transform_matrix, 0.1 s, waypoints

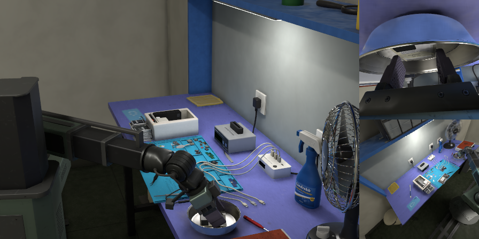R -285 -605 36, -4 -54 -84, 100 -8 0, 57. Camera -1411 -446 762, 93 -5 -36, -6 -100 -1
matrix: 0.062 0.997 -0.042 -0.285 0.835 -0.075 -0.545 -0.605 -0.547 -0.001 -0.837 0.036; gripper: 0.057

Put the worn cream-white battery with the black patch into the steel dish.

matrix: 0.069 0.996 -0.049 -0.285 0.835 -0.085 -0.544 -0.606 -0.546 -0.004 -0.838 0.035; gripper: 0.068
